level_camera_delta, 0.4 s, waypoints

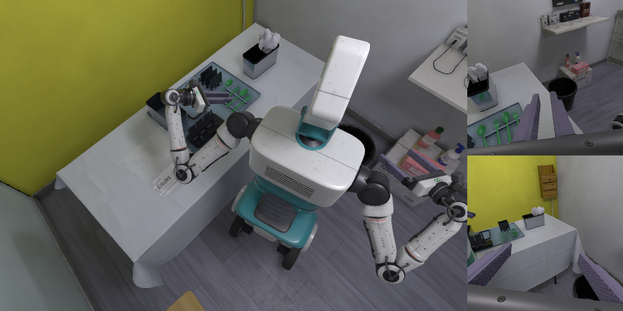R 572 884 463, -34 32 88, 93 23 27, 128. L -38 942 782, 82 44 35, 39 0 -92, 20. Base. Camera 1990, -1 88 47, 100 1 0

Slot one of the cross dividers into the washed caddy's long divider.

B500500510
